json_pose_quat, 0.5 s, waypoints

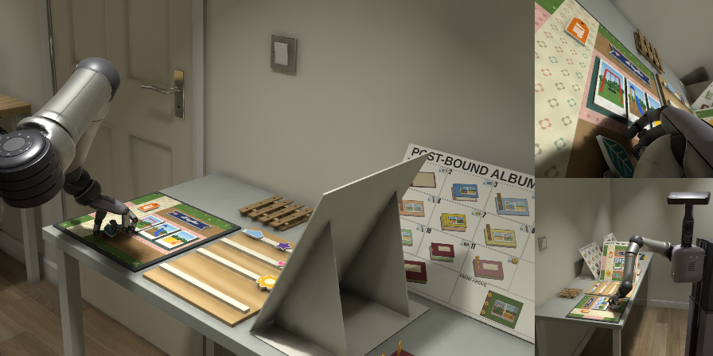R 486 -30 810, -1 -5 -100, 61 -79 4, 27, tips 13 12 91, 13 67 92, 6 36 62, -8 34 56. Base. Camera -723 -888 1509, 87 35 -35, 38 -92 3
{"arm": {"position": [0.486, -0.030, 0.810], "rotation": [0.023, 0.947, 0.320, -0.012], "gripper": 0.027, "thumb": [0.013, 0.012, 0.091], "index": [0.013, 0.067, 0.092], "middle": [0.006, 0.036, 0.062], "ring": [-0.008, 0.034, 0.056]}, "base": [0.000, 0.000, 0.000]}

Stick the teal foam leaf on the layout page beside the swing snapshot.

{"arm": {"position": [0.490, -0.036, 0.812], "gripper": 0.042, "thumb": [0.011, -0.001, 0.097], "index": [0.012, 0.075, 0.097]}}
